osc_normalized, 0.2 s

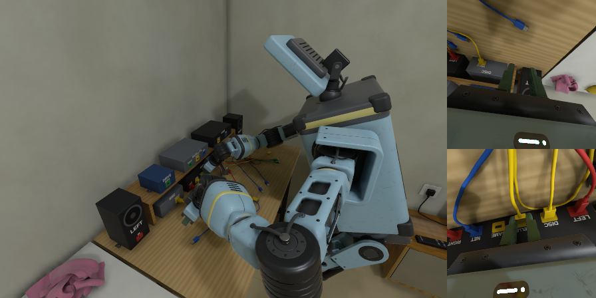R 629 33 34, 53 0 -85, 1 100 0, 19. L 457 407 142, 51 1 -86, 0 100 1, 29. Base. Camera 105 805 706, 41 -78 -48, -89 -46 -1

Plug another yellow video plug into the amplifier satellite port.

[0.027, 0.000, 0.000, 0.000, 0.000, 0.000, 1.00, 0.000, 0.000, 0.000, 0.000, 0.000, 0.000, 0.48, 0.000, 0.000, 0.000]
